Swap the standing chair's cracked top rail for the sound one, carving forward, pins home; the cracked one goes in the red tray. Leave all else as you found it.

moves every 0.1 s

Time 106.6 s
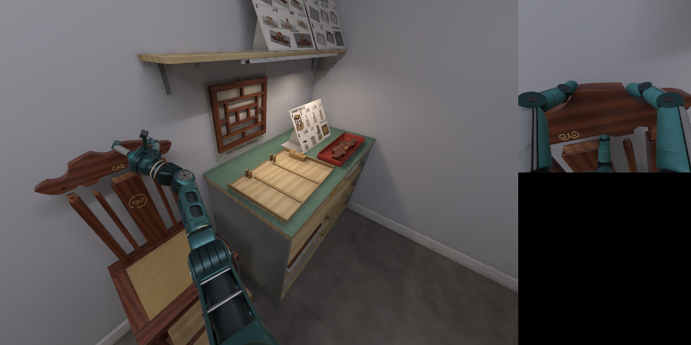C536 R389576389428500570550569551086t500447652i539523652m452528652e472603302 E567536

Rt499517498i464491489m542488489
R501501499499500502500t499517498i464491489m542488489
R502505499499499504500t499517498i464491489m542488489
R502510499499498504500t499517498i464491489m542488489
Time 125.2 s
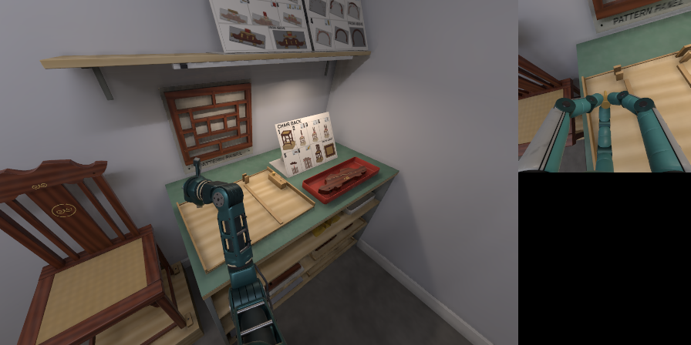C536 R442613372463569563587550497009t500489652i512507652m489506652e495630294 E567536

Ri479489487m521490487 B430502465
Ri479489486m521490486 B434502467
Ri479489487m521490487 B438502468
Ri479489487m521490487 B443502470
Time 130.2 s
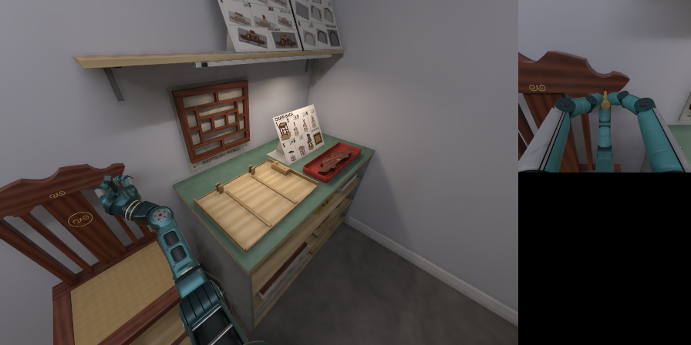C536 R376596367431498572562550561009t500489652i512507652m489506652e467621287 E567536

R496501504i479490487m522491487
R497501503i479490487m522491487
R497501503i479490486m522491486
R497500503i479490486m522491486
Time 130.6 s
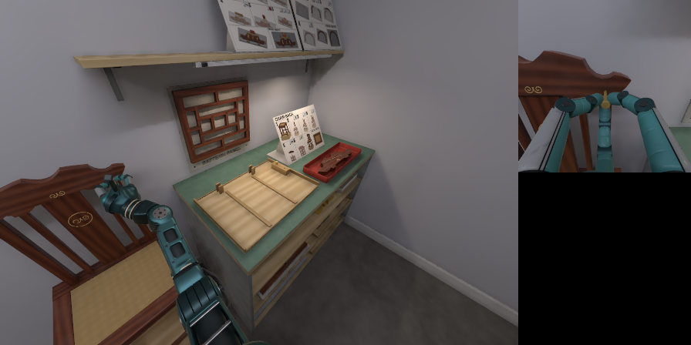C536 R374597369431498572562550561009t500489652i512507652m489506652e466619288 E567536

R497500503i479490486m522491486
R498500502i479490487m522491487
R499500501i479490487m522491487
Ri479490486m522491486
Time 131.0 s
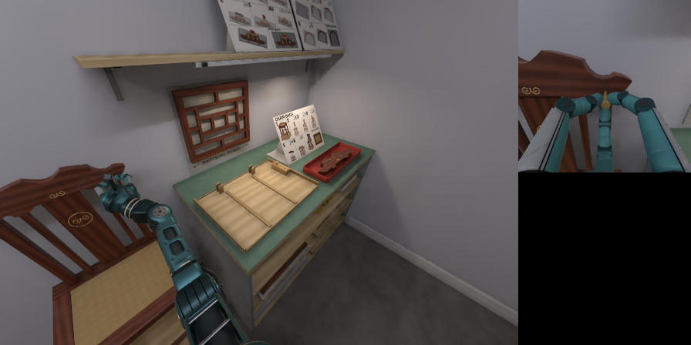C536 R373597369431498572562550561009t500489652i512507652m489506652e466618288 E567536

Ri479490486m522491486
Ri479490486m522491486
Ri479490487m522491487
Ri479490487m522491487
Ri479490486m522491486
R498500502i479490486m522491486
R494500506i479490486m522491486
R491500509i479490487m522492487
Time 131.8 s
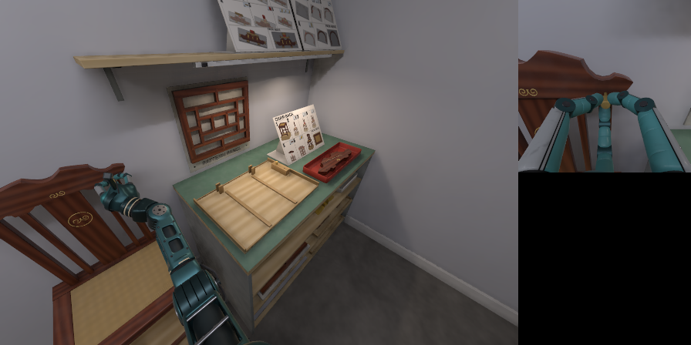C536 R372597371431498572562550561009t500489652i512507652m489506652e465616289 E567536

R490500510i479490487m522492487
R492500508i479490487m522492486
R495500505i479490487m522492486
Ri479490486m522492486
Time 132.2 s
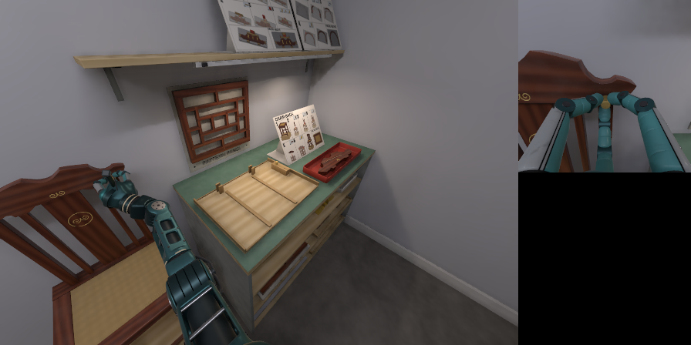C536 R369597374431498572562550561009t500489652i512507652m489506652e462609292 E567536

Ri479490487m522492487
Ri479490487m522492487
Ri479490487m522492487
Ri479490487m522492487
Ri479490487m522492487
Ri479490487m522492487
Ri479490487m522492487
Ri479490487m522492487
Ri479490487m522492487
R501500499i479490487m522492487
Rt500508496i487494493m514495493
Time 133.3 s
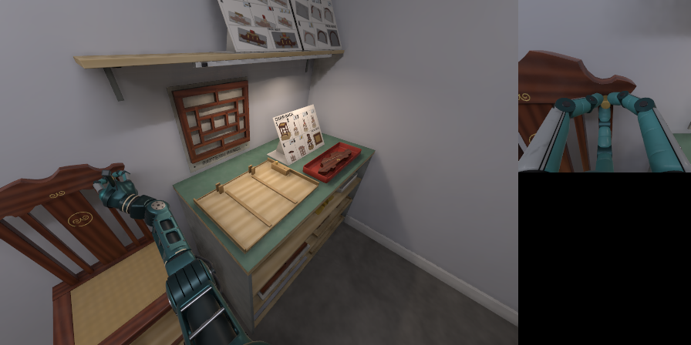C536 R369597374431498572562550561009t500489652i512507652m489506652e462609292 E567536

Rt500501499i498499499m503499499
Rt500499500i501500500m499500500
Rt500499500i501501500m499501500
Rt500498500i501501500m499501500
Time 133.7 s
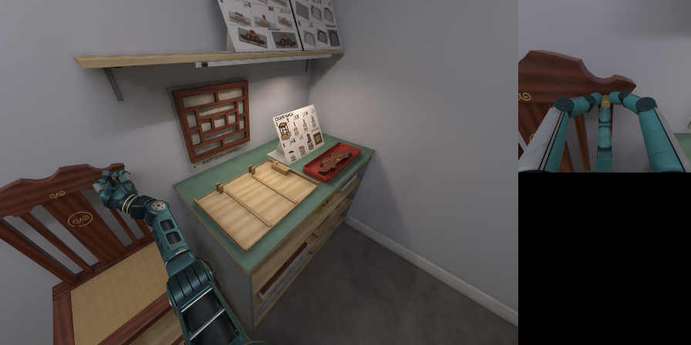C536 R369597374431498572562550561013t500487652i514508652m487507653e462609292 E567536

Ri502501499m498501499
Rt500493500i505503500m495503500
Rt500494500
Ri502501500
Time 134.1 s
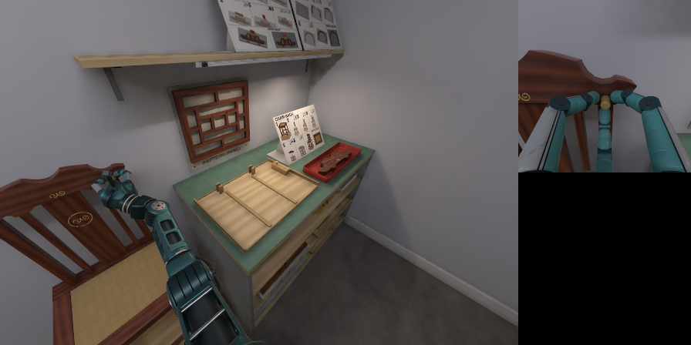C536 R369597374431498572562550561023t500481652i518510652m483510653e462609292 E567536

hold
R503500497t500497500i502501500m497501500
R511500489500500499500
R522502487497501498500
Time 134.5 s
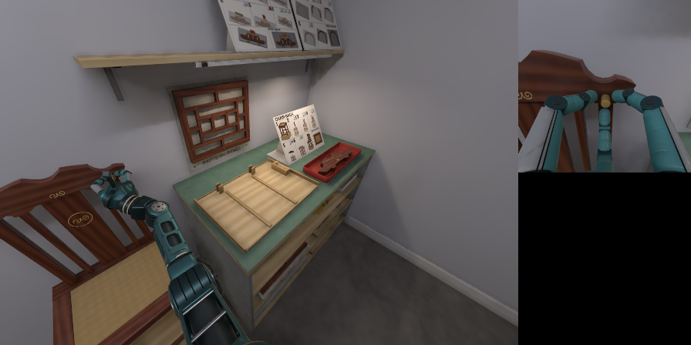C536 R371597372431499572562550561028t500478652i520511652m481511653e464613290 E567536

R534505495492502495500
R541509508487502493500
R544513519485503491500
R542516526484503491500
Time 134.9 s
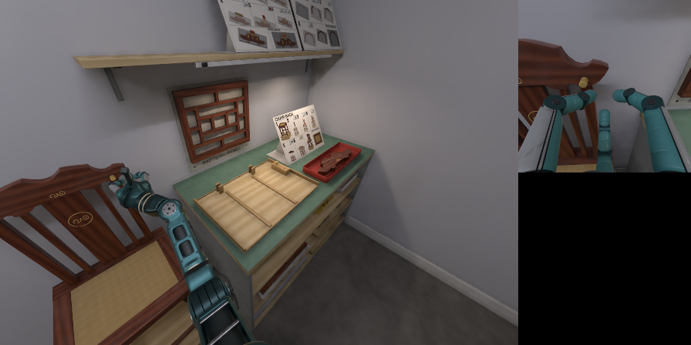C536 R386601374434516573569552551030t500477652i520512652m480512653e472622289 E567536

R541516530483503491500
R540515532483503490500
R540516532484503490500
R540515532484503491500
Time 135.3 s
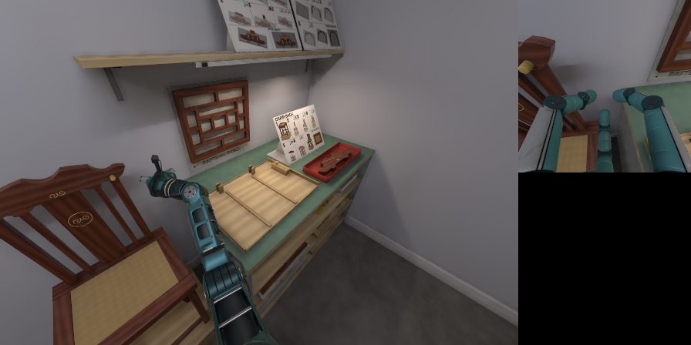C536 R403608387441541569578552535030t500477652i520512652m480512653e479617298 E567536

R540515531484502491500
R536513528486502491500
R529510521489502493500
R519506513493502495500
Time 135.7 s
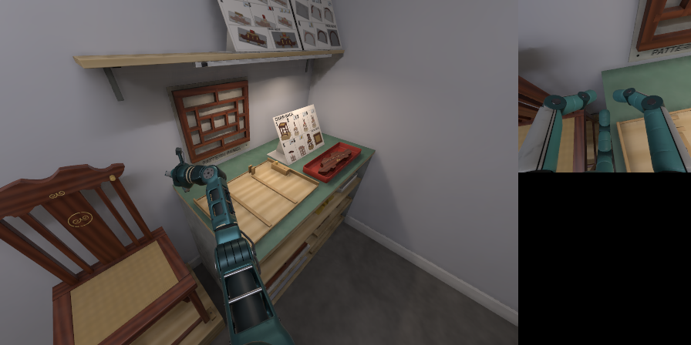C536 R418615398448560561584549523030t500477652i520512652m480512653e484606307 E567536

R509503506
R502501501499500499500
hold
hold
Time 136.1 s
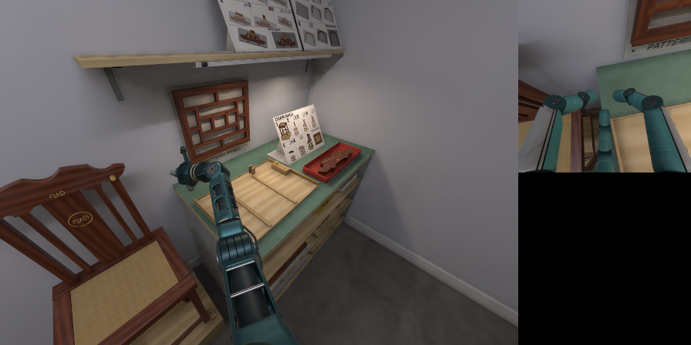C536 R421616399450564559585547521030t500477652i520512652m480512653e485603308 E567536

B501500501
B507500503
B516500507
B526500512
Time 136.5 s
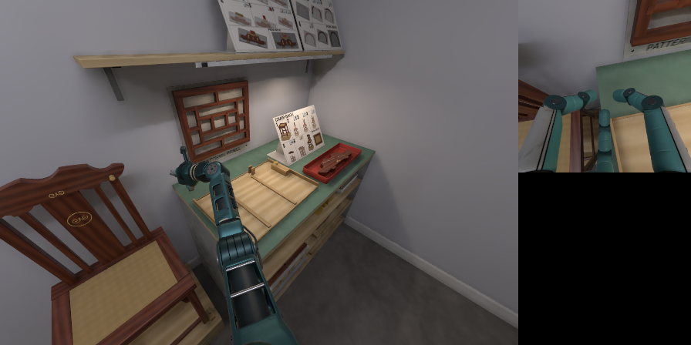C536 R421616399451564559586547521030t500477652i520512652m480512653e486604309 E567536

B535501517
B544501522
R500500500 B552501524
B559501526
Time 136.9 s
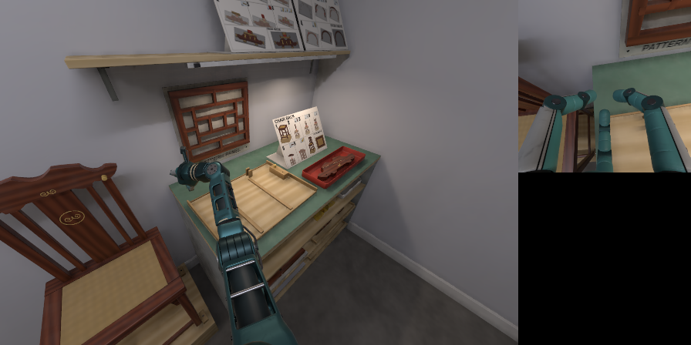C536 R421615399450564559586547521030t500477652i520512652m480512653e486604308 E567536

B564502529
R501500500 B568502531
B571502531
B573502531
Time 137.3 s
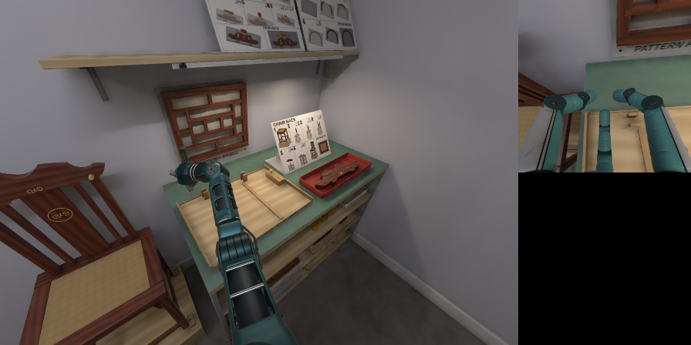C536 R421615399450563559586547521030t500477652i520512652m480512653e485604308 E567536

B573502532
B572502531
B569502530
B565502529
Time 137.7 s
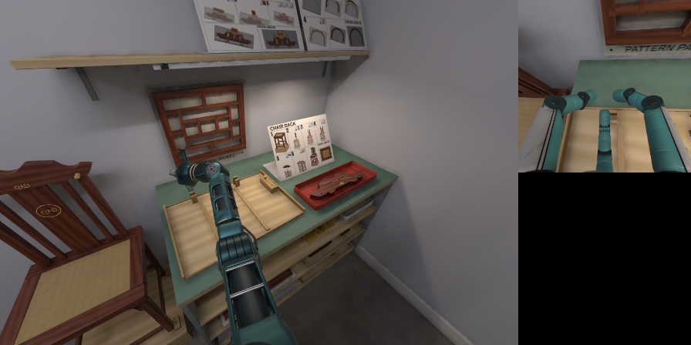C536 R420615399450563559585548521030t500477652i520512652m480512653e485604308 E567536

B560502527
B554502523
B546501519
B538501515
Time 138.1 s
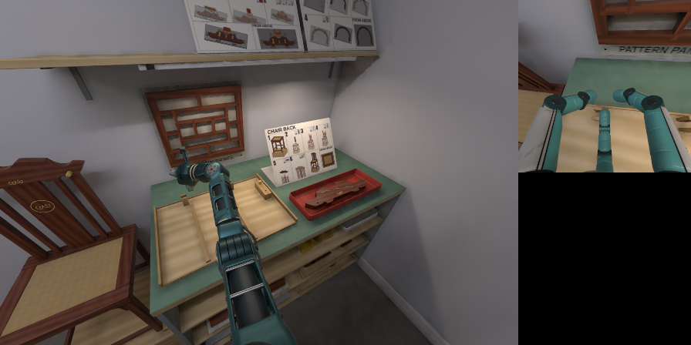C536 R420615399450563559585548521030t500477652i520512652m480512653e485604308 E567536

R500500500 B530501512
B520501508
B510500503
hold
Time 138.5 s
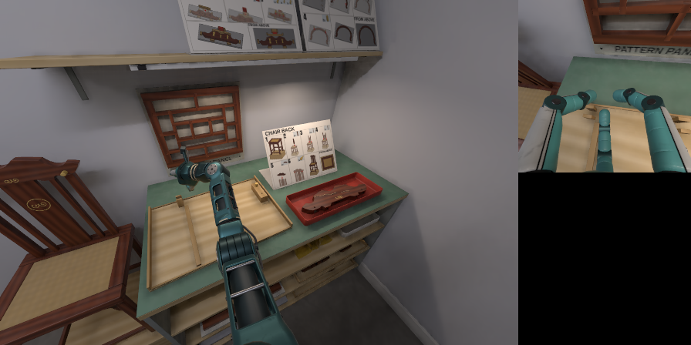C536 R421616399450563559585548521030t500477652i520512652m480512653e485604308 E567536

hold
hold
hold
hold
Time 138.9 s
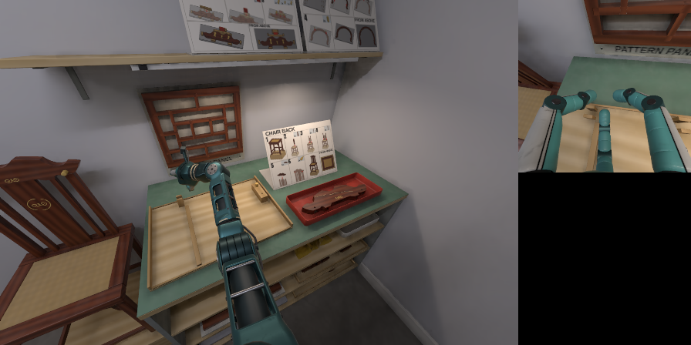C536 R421616399450563559586547521030t500477652i520512652m480512653e485604308 E567536

B502500501
B510500508
B524500520
R501500500 B539501533
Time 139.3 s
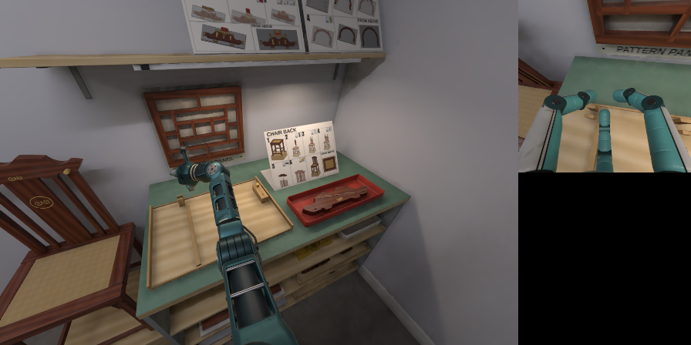C536 R421616399451564559586547521030t500477652i520512652m480512653e487604309 E567536

B551502543
R502500501 B558503549
B562503551
B561503549
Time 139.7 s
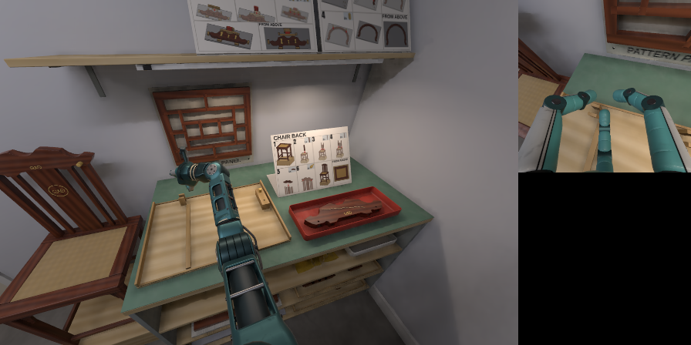C536 R420615399450563559585547521030t500477652i520512652m480512653e485604308 E567536

B555502545
B546502537
B533501527
R498500499 B518500514
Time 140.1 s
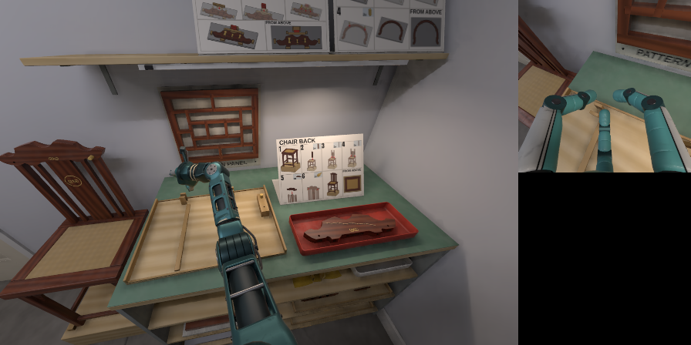C536 R420615399450563559585548521030t500477652i520512652m480512653e484604308 E567536

R499500499
hold
hold
hold
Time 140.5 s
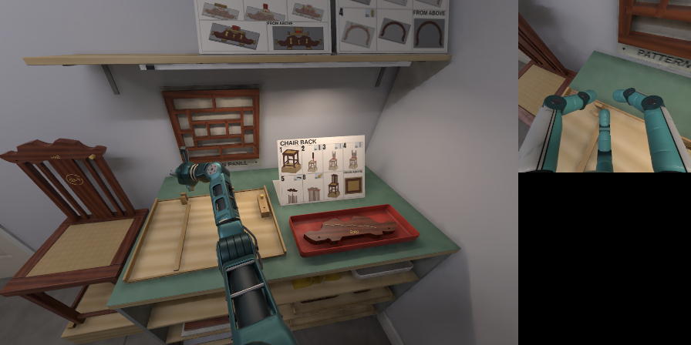C536 R421616399450563559586547521030t500477652i520512652m480512653e486604308 E567536

hold
R511501500497503499500
R521502499493507499500
R533502498490510498500
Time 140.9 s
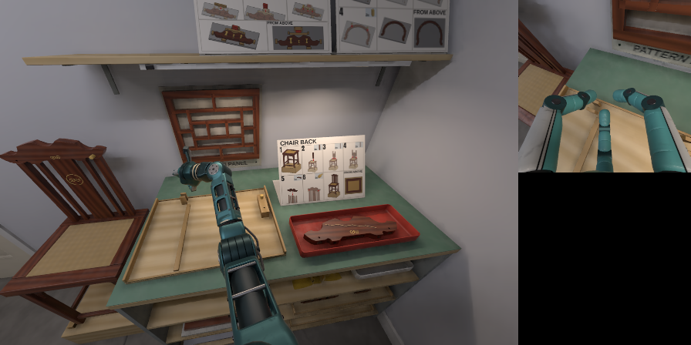C536 R425616399453567558587548515030t500477652i520512652m480512653e487605308 E567536

R540502498488512497500
R544502499487513497500
R545503499487514497500
R545503499487514497500
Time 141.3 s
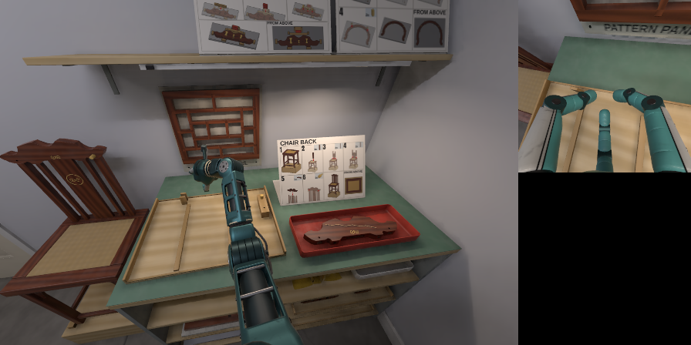C536 R443617398466578553589545491030t500477652i520512652m480512653e492608308 E567536

R546502499487514497500
R546501499487513497500
R546502499487513497500
R545502499487513497500
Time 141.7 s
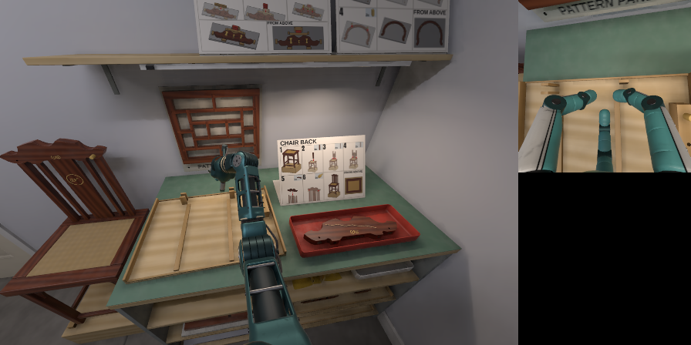C536 R462619397479588543586537466030t500477652i520512652m480512653e499607310 E567536

R545502499487514497500
R544503499487514496500
R544504499486513496500
R544504499487513497500
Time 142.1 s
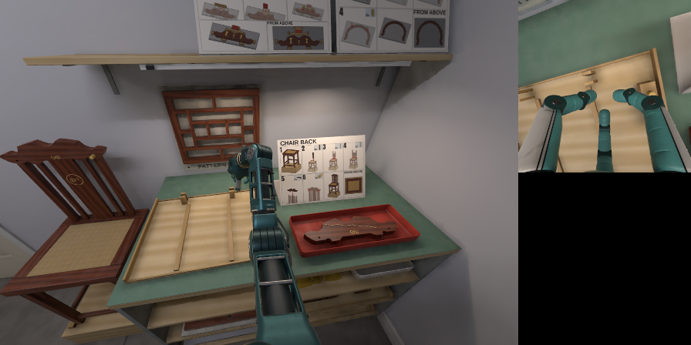C536 R481620397490595528579525444030t500477652i520512652m480512653e505602313 E567536

R543505499487513497500
R540507499487513497500
R535508500488512497500
R525510500490510497500
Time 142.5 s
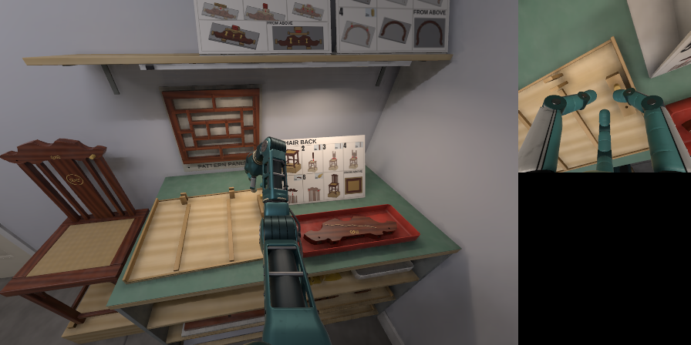C536 R498623396497599511568510427030t500477652i520512652m480512653e511594316 E567536

R516510500493508498500
R507506500
hold
R500500500
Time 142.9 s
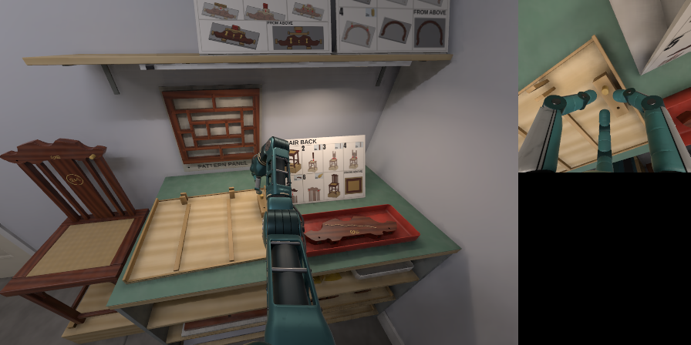C536 R502626396499600505562504422030t500477652i520512652m480512653e513591317 E567536

hold
hold
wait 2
R500509500
R500518500499500500500
